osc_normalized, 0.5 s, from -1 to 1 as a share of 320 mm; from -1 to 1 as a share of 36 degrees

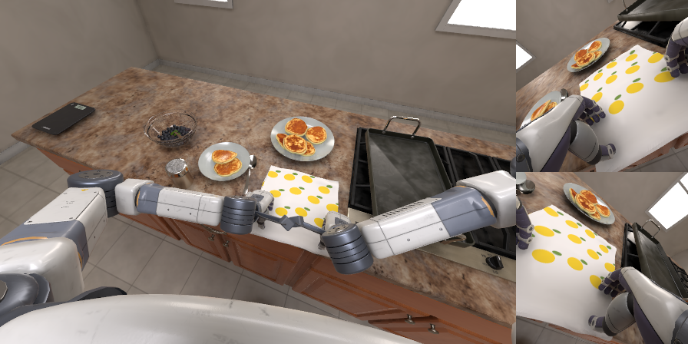R 363 -150 940, -2 2 -100, 94 -33 -2, 50, tips 15 14 125, 21 79 125, 4 79 125, -12 80 121, -28 82 109. L 402 28 935, -2 -11 -99, -99 16 0, 50, tips 15 -14 124, 21 -80 126, 4 -79 125, -13 -80 122, -28 -82 109. Base. Head 9 52. Camera 125 11 1508, 62 9 -78, 15 -99 0

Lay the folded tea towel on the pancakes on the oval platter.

[0.001, 0.001, -0.019, 0.000, 0.000, 0.000, -0.03, 0.000, 0.000, 0.000, 0.000, 0.000, 0.000, 0.000, 0.000, 0.000, 0.000, 0.000, 0.000, 0.000, 0.000, 0.000, 0.001, -0.001, -0.008, 0.000, 0.000, 0.000, -0.05, 0.000, 0.000, 0.000, 0.000, 0.000, 0.000, 0.000, 0.000, 0.000, 0.000, 0.000, 0.000, 0.000, 0.000, 0.000, 0.000, 0.000, 0.000, 0.000, 0.000]
